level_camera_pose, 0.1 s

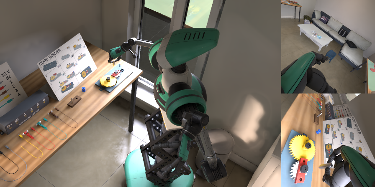R -85 1483 1730, -23 95 23, -87 -9 -48, 2, tips 17 34 106, 19 57 108, 6 45 63, -10 43 56, -22 42 51. L 159 1044 657, -83 53 -14, -26 -15 95, 96, tips 15 12 123, 21 -106 124, 4 -106 125, -13 -107 122, -28 -104 102. Base. Camera 1613, 6 72 69, 100 -8 0
R479871682477595523413491452002t500500500i500500500m500500500r500500500l500500500 L540761414417553486474485595096t500500500i500500500m500500500r500500500l500500500 B500500500

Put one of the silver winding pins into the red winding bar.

R486877686482595524409493458000t501508496i501491495r500499500l501500500
